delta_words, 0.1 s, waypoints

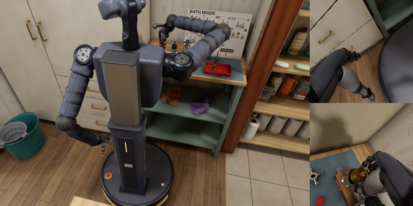R 61 700 1347, 1 100 0, -35 1 94, 29, tips 15 17 124, 16 76 125, 6 45 63, -10 43 56, -22 42 51. L -334 1264 902, 0 100 0, -16 0 -99, 96, tips 15 12 123, 21 -106 124, 4 -106 125, -13 -107 122, -28 -104 102. Base. Camera 1673, 1 68 73, 100 -1 0

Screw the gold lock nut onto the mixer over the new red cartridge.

R left 2 away 1 ccw 39 tipleft 1 close 1t500500500i500500500m500499500r500500500l500500500 L near 1 B500500500
